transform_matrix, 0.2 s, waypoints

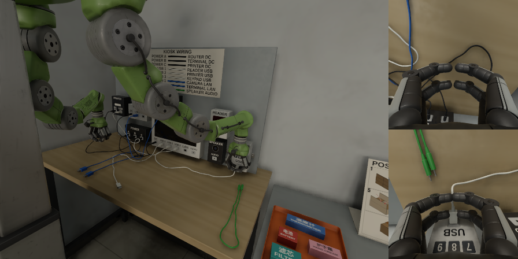R 602 -370 896, 3 0 -100, 0 100 0, 0, tips 18 -7 130, 18 5 131, -18 14 130, -18 -14 130. L 421 398 923, 5 1 -100, -17 99 0, 3, tips 19 10 131, 18 -9 130, -18 -10 130, -18 9 131. Base. Camera -246 -582 1336, 85 46 -28, 49 -87 6
right matrix: -1.000 0.000 0.030 0.602 0.000 1.000 0.004 -0.370 -0.030 0.004 -1.000 0.896; gripper: 0.000; thumb: 0.018 -0.007 0.130; index: 0.018 0.005 0.131; middle: -0.018 0.014 0.130; ring: -0.018 -0.014 0.130
left matrix: -0.984 -0.172 0.046 0.421 -0.172 0.985 0.007 0.398 -0.046 -0.001 -0.999 0.923; gripper: 0.003; thumb: 0.019 0.010 0.131; index: 0.018 -0.009 0.130; middle: -0.018 -0.010 0.130; ring: -0.018 0.009 0.131
base: 0.000 0.000 0.000

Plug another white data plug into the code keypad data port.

right matrix: -0.999 -0.002 0.032 0.612 -0.002 1.000 0.002 -0.371 -0.032 0.002 -0.999 0.899; thumb: 0.019 0.012 0.114; index: 0.018 -0.025 0.103; middle: -0.018 -0.017 0.106; ring: -0.018 0.017 0.106
left matrix: -0.984 -0.172 0.044 0.423 -0.172 0.985 0.007 0.398 -0.045 -0.001 -0.999 0.923; index: 0.018 -0.009 0.131; middle: -0.018 -0.009 0.131; ring: -0.018 0.010 0.131
